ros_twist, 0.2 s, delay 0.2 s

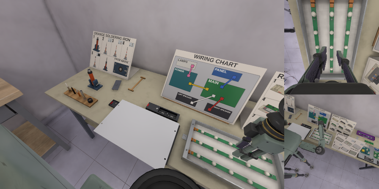R 540 -213 91, 0 0 -100, 100 0 0, 30. Base. Camera 228 39 527, 63 34 -70, 48 -88 0

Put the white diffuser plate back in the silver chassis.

twist: {linear: {x: 0.000, y: 0.000, z: 0.000}, angular: {x: 0.00, y: 0.00, z: 0.00}}
gripper: {position: 0.030}
cmd_vel: {linear: {x: -0.093, y: -0.027}, angular: {z: 0.00}}
